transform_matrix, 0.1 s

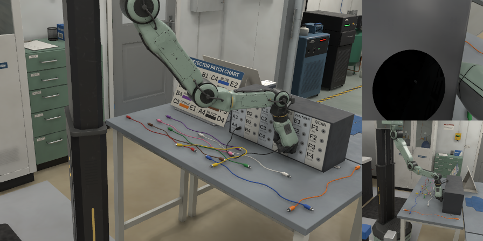R 730 24 42, 5 53 -84, 30 -81 -50, 0, tips 19 43 128, 26 68 131, 8 54 76, -13 52 67. Base. Camera -265 -1411 831, 32 87 -37, 95 -32 4
matrix: 0.954 0.297 0.048 0.730 0.226 -0.814 0.535 0.024 0.198 -0.499 -0.844 0.042; gripper: 0.000; thumb: 0.019 0.043 0.128; index: 0.026 0.068 0.131; middle: 0.008 0.054 0.076; ring: -0.013 0.052 0.067
base: 0.000 0.000 0.000

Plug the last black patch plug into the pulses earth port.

matrix: 0.952 0.302 0.046 0.731 0.232 -0.812 0.535 0.025 0.199 -0.499 -0.844 0.043; thumb: 0.021 0.047 0.126; index: 0.026 0.064 0.129
